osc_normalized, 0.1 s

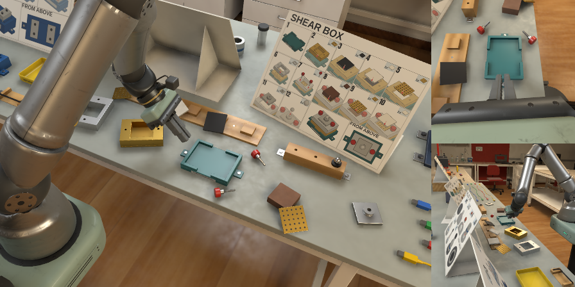R 423 -126 69, 3 -65 -76, -99 -10 4, 4. Base. Camera -204 -481 802, 63 27 -73, 43 -90 5

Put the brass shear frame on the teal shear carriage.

[0.000, 0.000, 0.000, 0.000, 0.000, 0.000, 1.00, 0.000, 0.000, 0.000]
